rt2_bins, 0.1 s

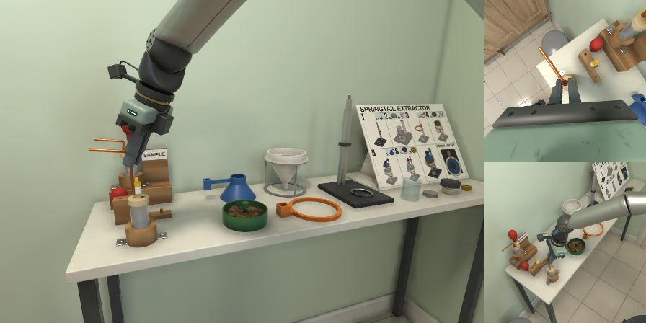R 654 174 181, 21 36 -91, 87 -50 0, 11. Base. Camera 80 143 316, 91 -32 -25, -33 -94 1

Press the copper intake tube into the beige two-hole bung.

0 128 128 125 128 128 128 254 128 128 128
